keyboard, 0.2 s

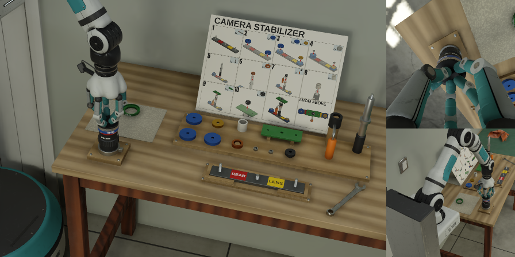R -177 1072 1417, 1 100 0, 100 -1 -9, 10, tips 0 -12 146, 22 -8 146, 7 12 146, -7 11 146, -22 -7 146. Camera 2001, 3 61 79, 100 -5 0

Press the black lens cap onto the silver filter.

> r3 x10
